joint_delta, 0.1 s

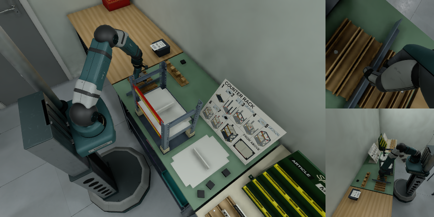R joints -42 51 95 34 -134, 477 328 897, 60 -4 -80, -80 6 -60, 0, tips 44 54 115, 21 48 122, 5 40 64. Torso joints 739. Base. Camera 164 -531 1908, 25 48 -84, 88 -47 0

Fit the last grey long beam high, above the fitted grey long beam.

R500510496494500500t500500500i500500500m500500500 B500500500
